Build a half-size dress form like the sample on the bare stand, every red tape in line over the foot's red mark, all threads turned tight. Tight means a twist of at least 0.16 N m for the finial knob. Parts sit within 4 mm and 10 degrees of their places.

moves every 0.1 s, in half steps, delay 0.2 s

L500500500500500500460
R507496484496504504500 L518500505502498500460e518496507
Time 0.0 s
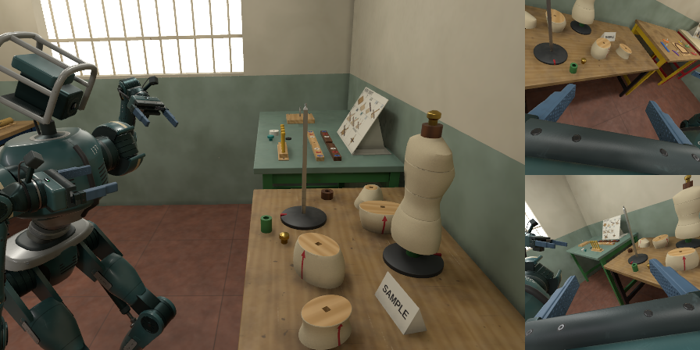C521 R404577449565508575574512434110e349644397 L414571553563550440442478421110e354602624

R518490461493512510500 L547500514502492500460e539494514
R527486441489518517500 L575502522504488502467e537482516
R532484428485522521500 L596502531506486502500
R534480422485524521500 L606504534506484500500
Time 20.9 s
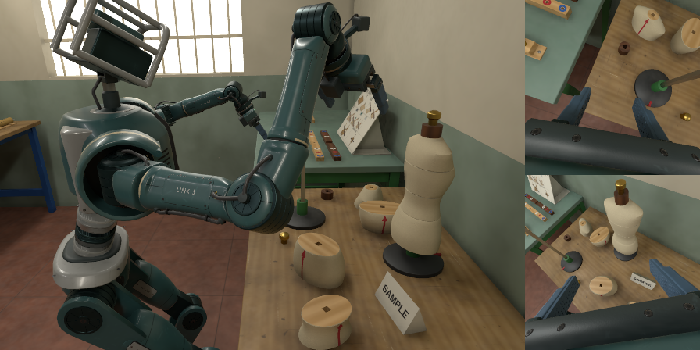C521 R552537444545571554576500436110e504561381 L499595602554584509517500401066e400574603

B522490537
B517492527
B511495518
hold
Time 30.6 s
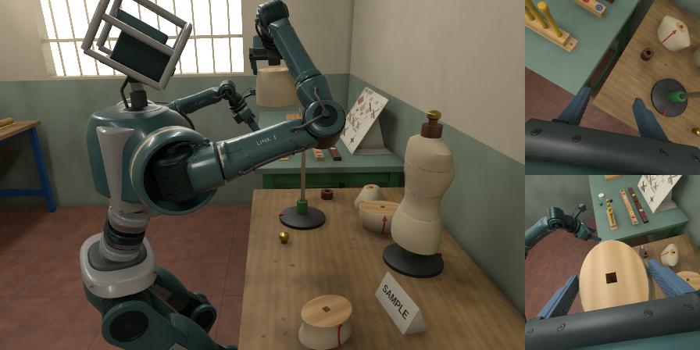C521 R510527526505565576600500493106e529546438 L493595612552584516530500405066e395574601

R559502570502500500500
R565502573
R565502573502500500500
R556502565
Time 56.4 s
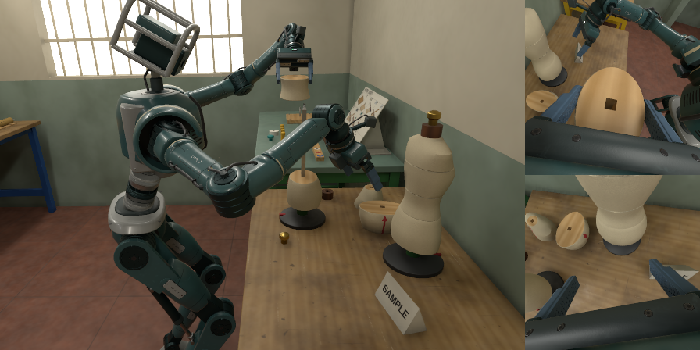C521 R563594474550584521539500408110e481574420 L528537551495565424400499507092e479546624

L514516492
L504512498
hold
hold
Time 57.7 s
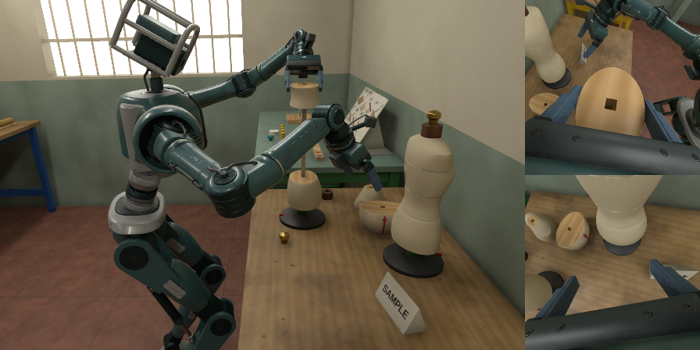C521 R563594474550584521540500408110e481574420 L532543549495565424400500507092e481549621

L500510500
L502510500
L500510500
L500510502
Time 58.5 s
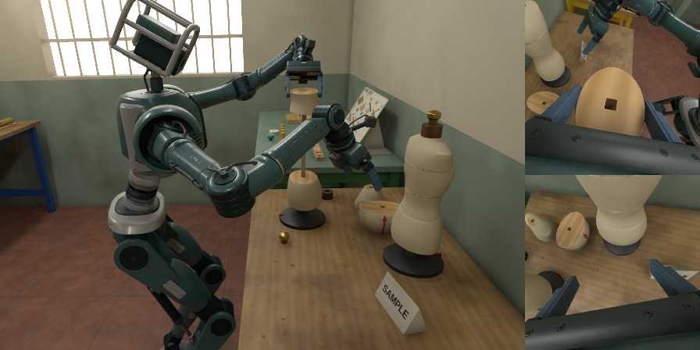C521 R563594474550584521540500408110e481574420 L532547549495565424400500506092e481552623

L500500500
hold
L500504498
L500524500
L498548500
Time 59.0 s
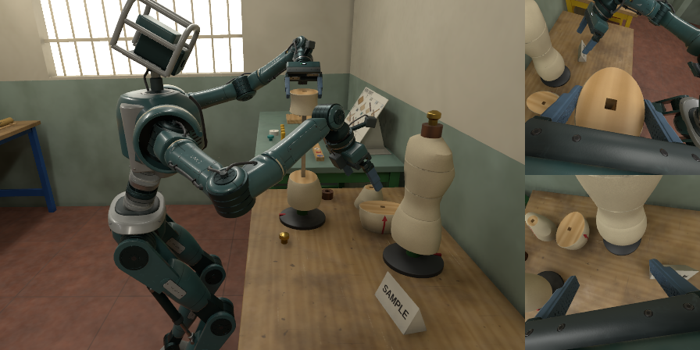C521 R563593474550584521540500408110e481574420 L531547549495565424400500506092e481552623

L498566498
L498576498
L498582498
L498584498
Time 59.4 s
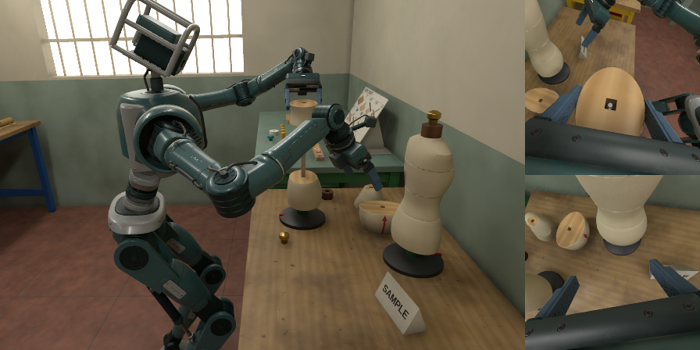C521 R563593474550584521540500408110e481574420 L532561549496565424400500506092e480561628

L498584498
L496582498
L496582498
L496582498500502500500
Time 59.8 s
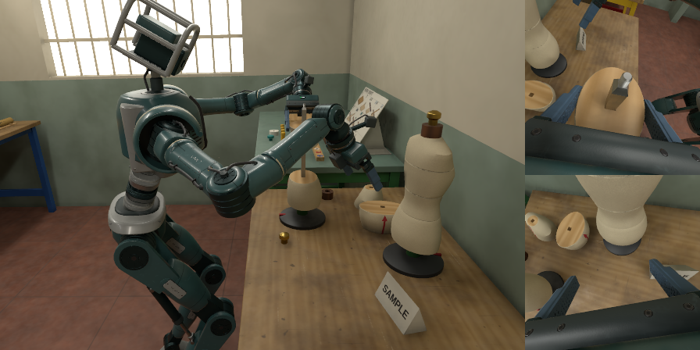C521 R563594474550584521540500408110e481574420 L532579549496565424400500506092e478572631

L496582498
L496582498
L496568498
L496552498
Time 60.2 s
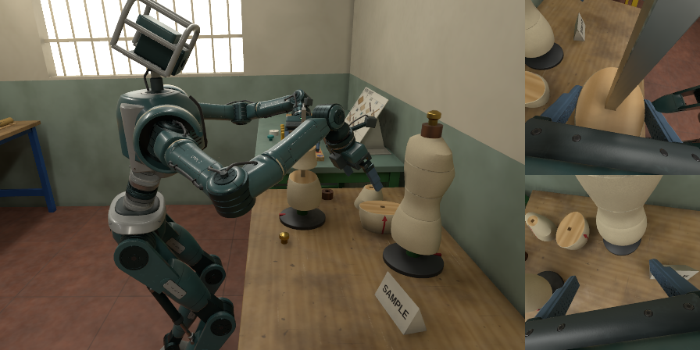C521 R563594474550584521540500408110e481574420 L532597549496565424400500506092e475582632

L496536498
L496522500
L498510500
hold
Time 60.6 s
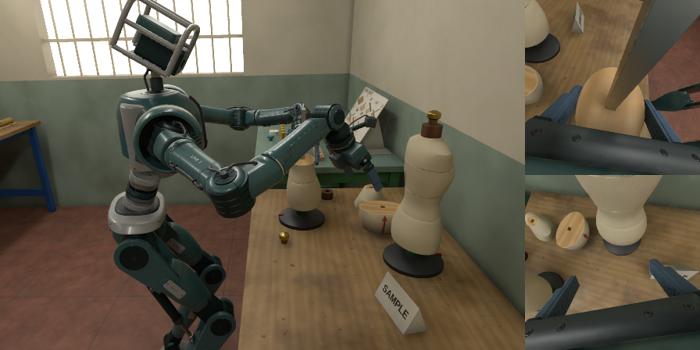C521 R563594474550584521540500408110e481574420 L532605549495565424400500506092e474586632

hold
L500500500500500500500
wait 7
R502500504500502500500 L500500500500500500518
R508504522500512502500
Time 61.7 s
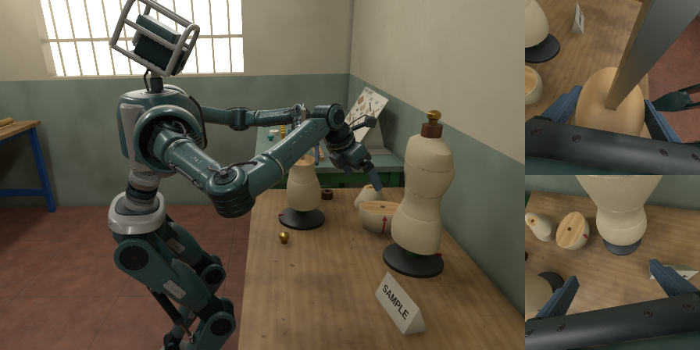C521 R563593474550584521539500408110e481574420 L532605549495564423400500506092e474586632

R516508544500524504500
R523510560500530506500
R527508566500534506500
R525510568498534504500
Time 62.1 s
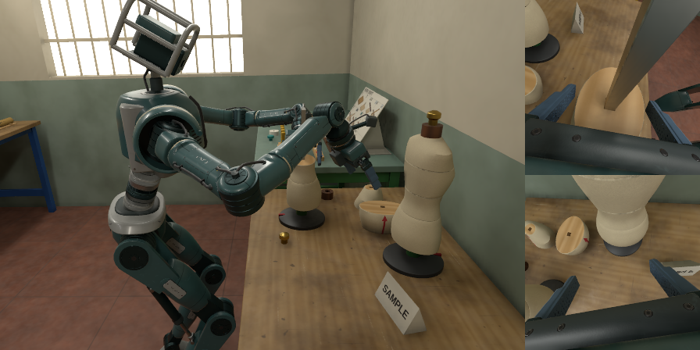C521 R566595482551585514525501403110e489577427 L532606549495564424400500506110e474586632

R525510568498534504500 L500498504
R525510566500536506500 L500484522502500500500
R523510566500536506500 L502470542
R523510568500534504500 L505458560500496500500
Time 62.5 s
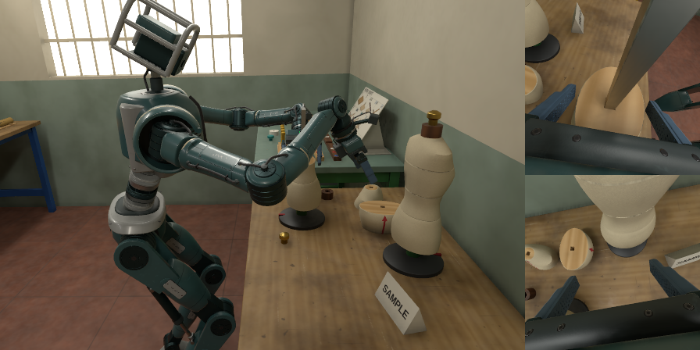C521 R572597497549587500498501400110e502578444 L532604551495565424400500506110e474585633

R523510568500534504500 L503454570500492500500
R523510566500536506500 L499466576504482502500
R523508564500534506500 L495484576506470506500
R519508556500528504500 L493496572506464506500
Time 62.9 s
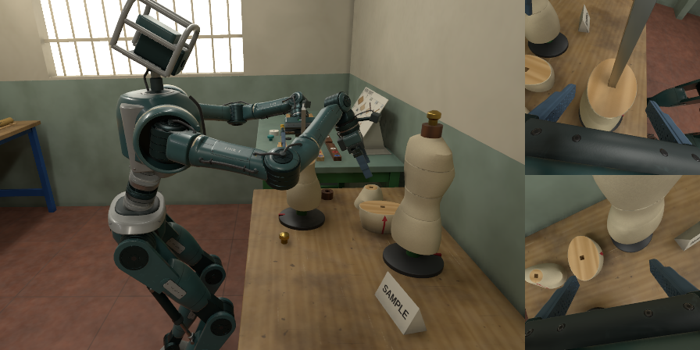C521 R578600512543590488471501404110e511576464 L532596565501566425400499499110e469581642

R512506544498522502500 L491502568506464504500
R508502524500512500500 L491504564506464504500
L491504564506464506500
L491504564506464506500
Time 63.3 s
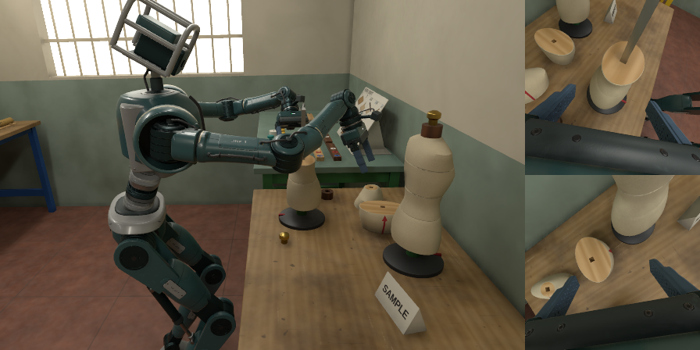C521 R581601521538591481456499410110e513573479 L530595581519569430404496471110e458579654

R500500500500500500500 L491504566508464506500
L489506566508464506500
L489504566506464504500
L489504566506464504500
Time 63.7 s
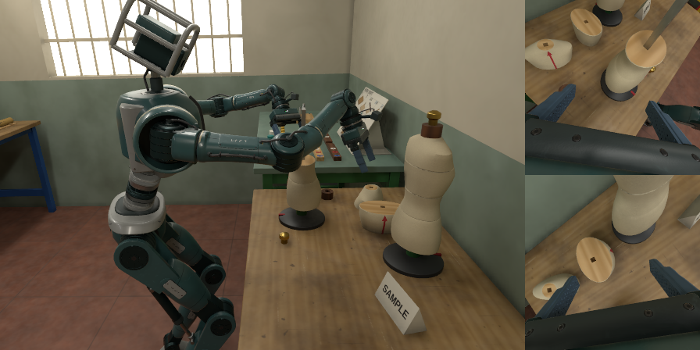C521 R581601521538591481455500411110e513573479 L527597595533574442417495445110e446576662

L489506568506464506500
L489504568506462506500
L489504568508462506500
L489504568508464506500
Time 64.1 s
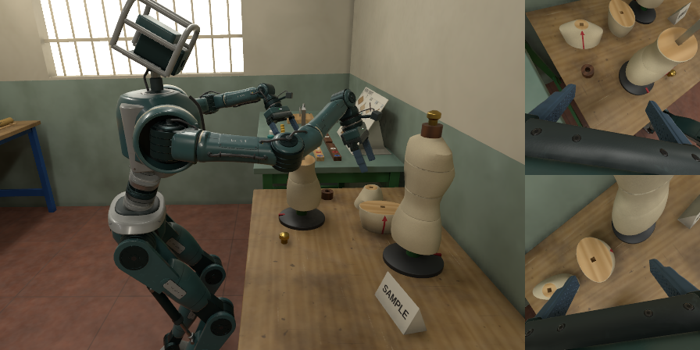C521 R581601521538591481455500411110e513573479 L525598610545578457436495424110e436574667

L487504568506464506500
L485506568506464504500
L487504566508464504500e470482508
L489504562508468506500
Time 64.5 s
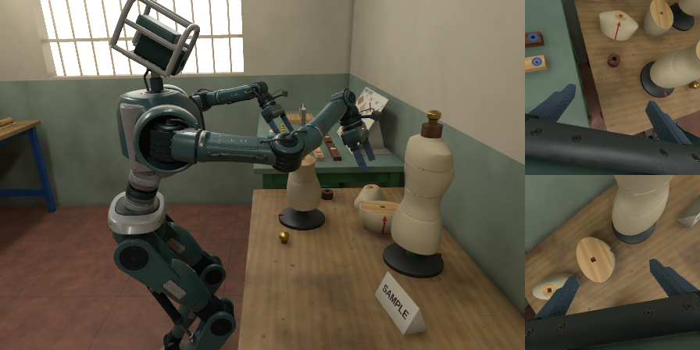C521 R581601521538591481455500411110e513573479 L522598625552581474460497408110e428572669

L489502552506472504500
R500500500 L492502530502484502500
L498502510
hold
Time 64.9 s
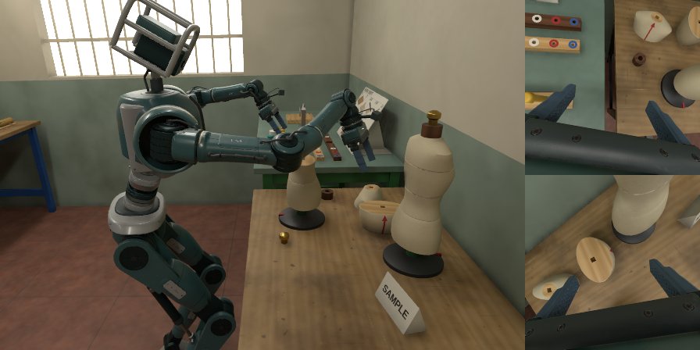C521 R581601521538591481455500410110e513574479 L519599636554584488479499402110e423569670

hold
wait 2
B500498502
B499494507
B498487515
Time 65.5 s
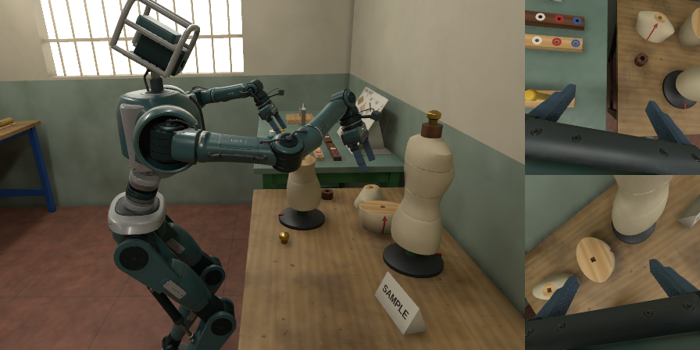C521 R581601521538591481456500410110e513574478 L519599636553584488479499402110e423569670

B497480523
B496474530
B496470535
B496467537
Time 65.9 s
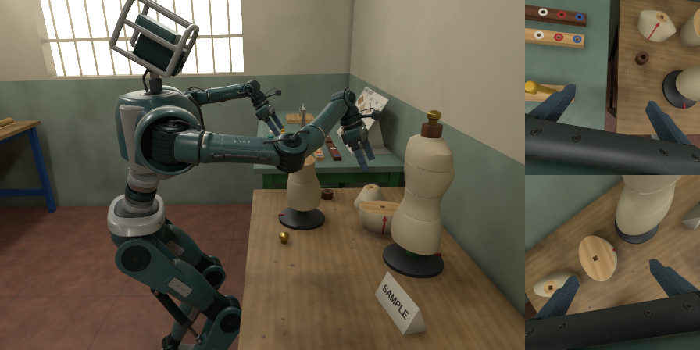C521 R582601524539591483460500408110e518574477 L514599635554584491484499401110e415569663

B496467538
B495468537
L500500500500498500500 B496470535
B497474530
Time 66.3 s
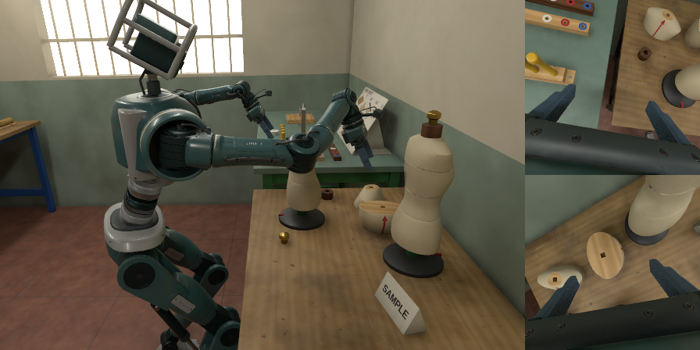C521 R584601530541591488472500404110e525574476 L503599631555584498497500400110e402569648

L500500500 B497479524
B498486517
B499493509
hold
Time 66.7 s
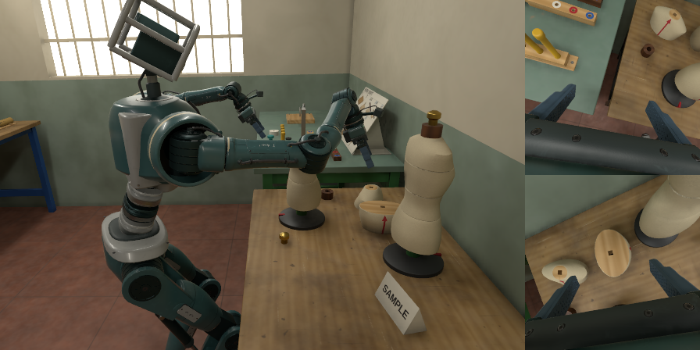C521 R585601533541591491479500402110e531574475 L497599628555584502505500400110e394569637

hold
hold
hold
hold
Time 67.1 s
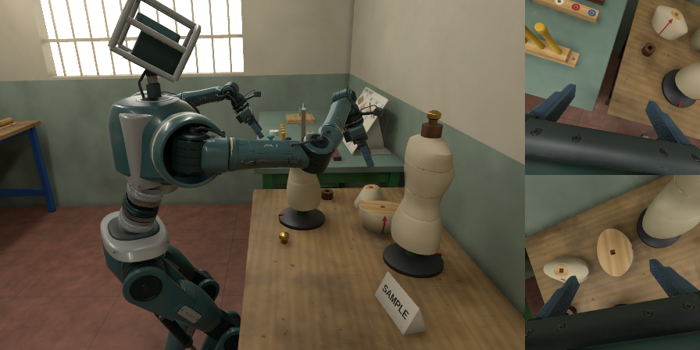C521 R585601534542591491480500402110e531574475 L496599628555584503506500400110e394569637

R500522500
R501546498
R501566498
R502576499
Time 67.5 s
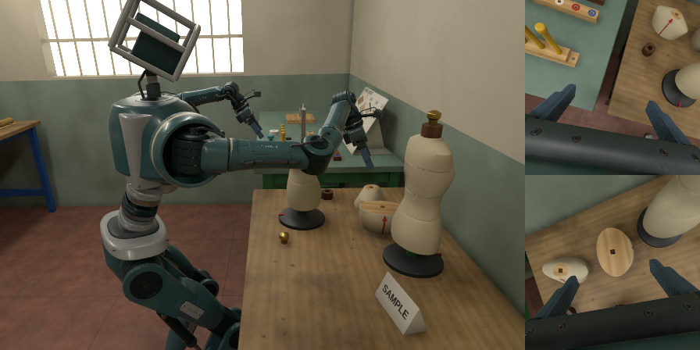C521 R585606534541591491480500402110e531576474 L496599628555584503506500400110e394569637

R501582498
R501576498
R501560498
R501542498
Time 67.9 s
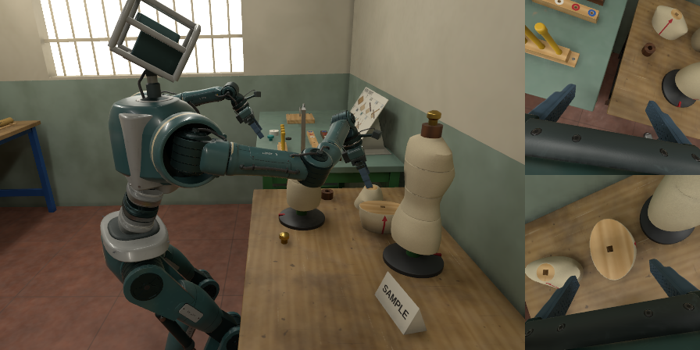C521 R585623533541591491480500402110e530584472 L496599628555584503506500400110e394569637

R501522498
hold
hold
hold
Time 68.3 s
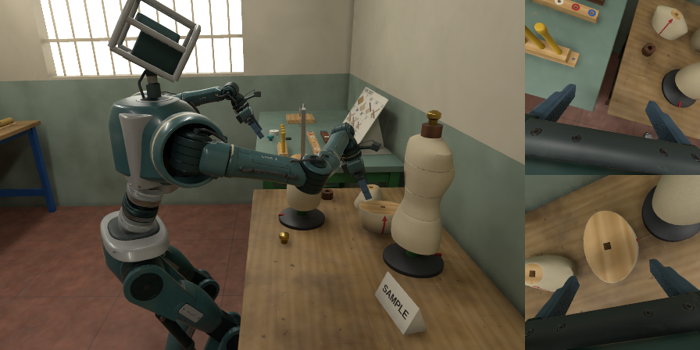C521 R585629533541591491480500402110e529587472 L496599628555584503506500400110e394569637

R500528500
R500556500
R501574498500498500500
R502574499
R509564496
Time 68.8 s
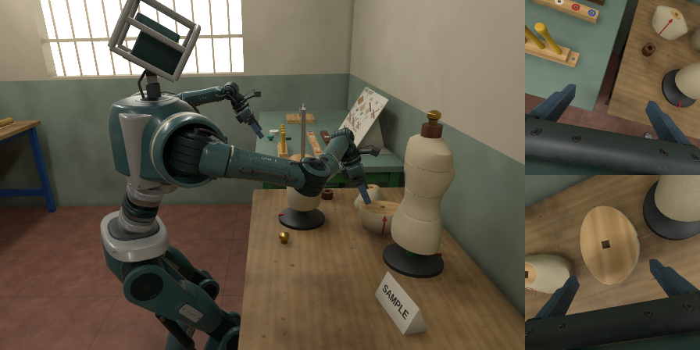C521 R585637533541591492480500402110e528591472 L496599628555584503506500400110e394569637

R513552497
R516546496
R519542497
R519540497
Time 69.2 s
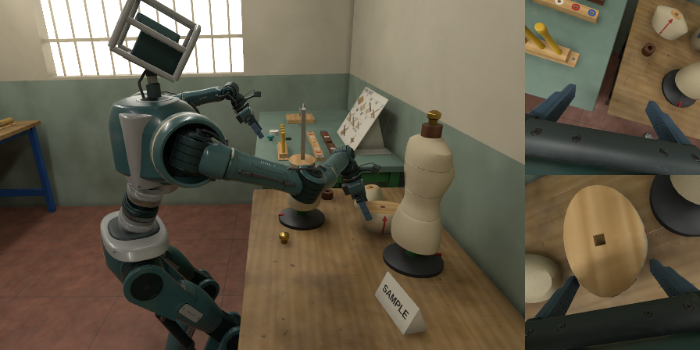C521 R588652532541591492481500402110e526595474 L496599628555584503506500400110e394569637

R516536496
R509522496
hold
hold
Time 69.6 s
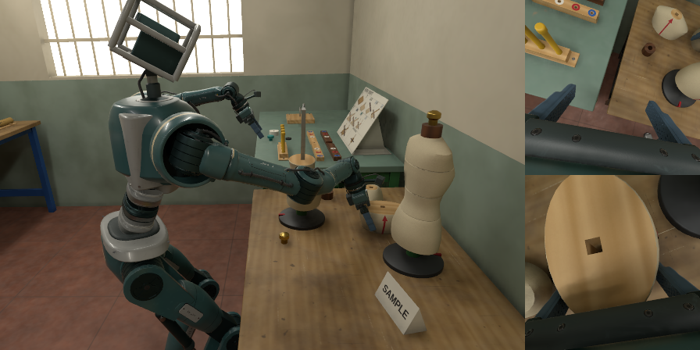C521 R591659531541591492481500402110e524597477 L496599628555584503506500400110e394569637

R500500500500500500460
R502500501500500500460
R502500501500500500460
R500500500500500500490
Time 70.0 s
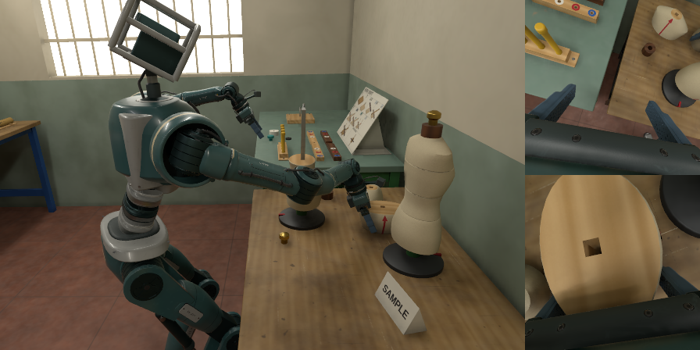C521 R591659531541591492481500402104e524597477 L496599628555584503506500400110e394569637

R500500500500500500490
R500500500500500500490
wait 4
R500472500
R498442499
R491416496500498500500
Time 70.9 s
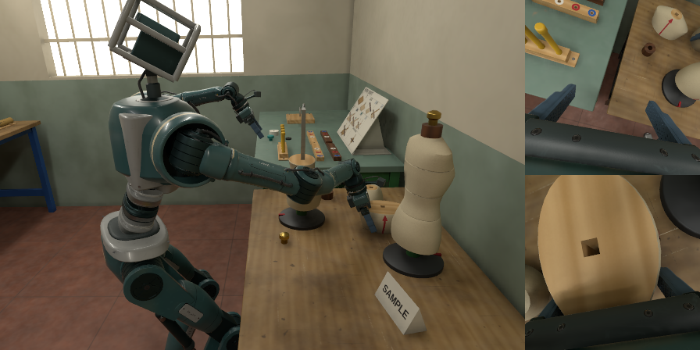C521 R591657531541591492481500402103e525596477 L496599628555584503506500400110e394569637

R480406491500494500500
R468404481500492500500
R456412472500492500500
R440432462500494500500
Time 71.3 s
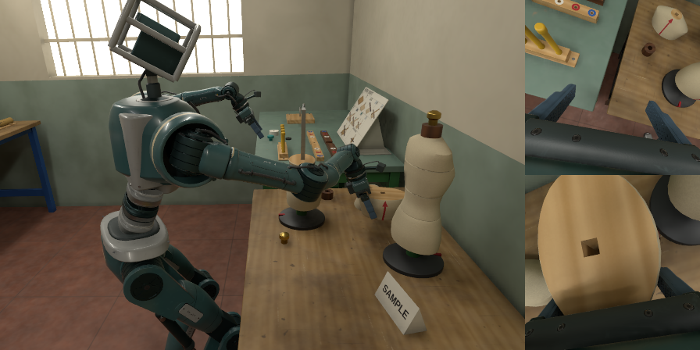C521 R588640530542591493484500401103e528590467 L496599628555584503506500400110e394569637

R425452454500494500500
R416476449499492502500e492514426
R413494446499494502500
R413510446499494502500
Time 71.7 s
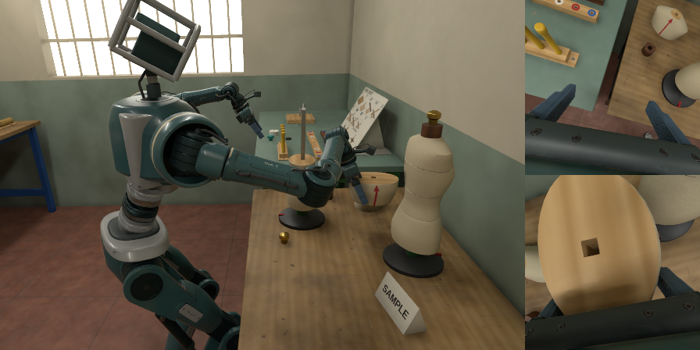C521 R574627521543590496489501401103e529590451 L496599628555584503506499400110e394569637

R417524447498494499500
R426540452498496499500
R436552461499496502500
R450558470499496502500
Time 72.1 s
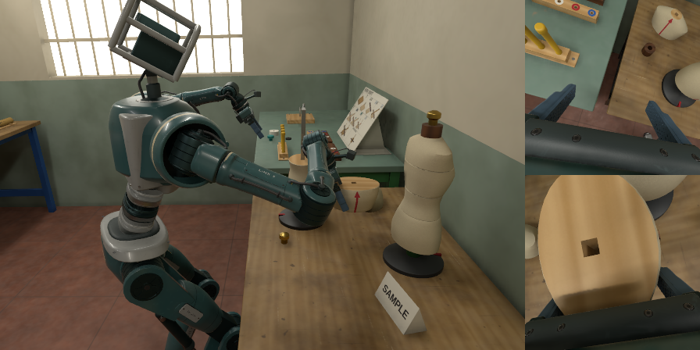C521 R554631508543590497494500400103e524594437 L496599628555584503506500400110e394569637

R464562478
R477566486500498500500
R486568490
R491566494
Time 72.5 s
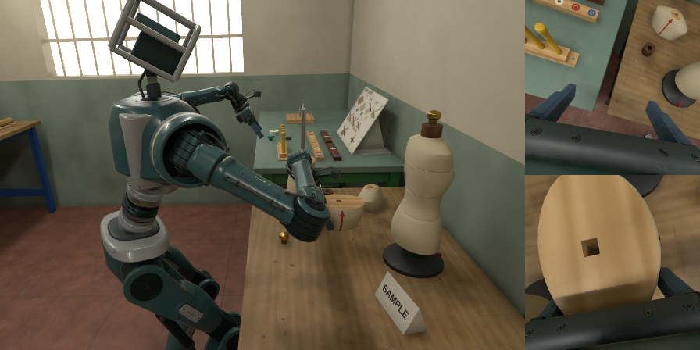C521 R546643503542591498496500400103e520599430 L496599628555584503506500400110e394569637

R495560497
R498542499
R500526500
R500512500
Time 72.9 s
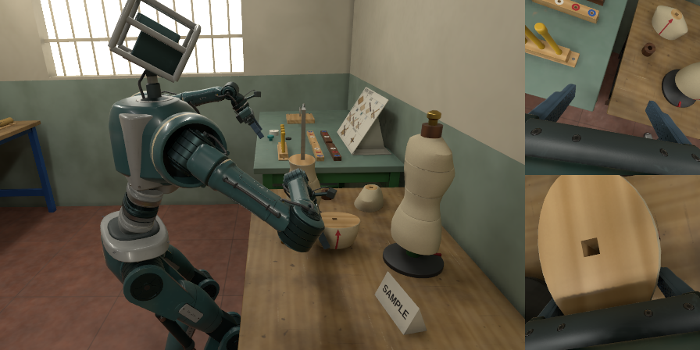C521 R544657502542591498497500400103e517603429 L496599628555584503506500400110e394569637

hold
hold
R500500500500500500500
hold
hold
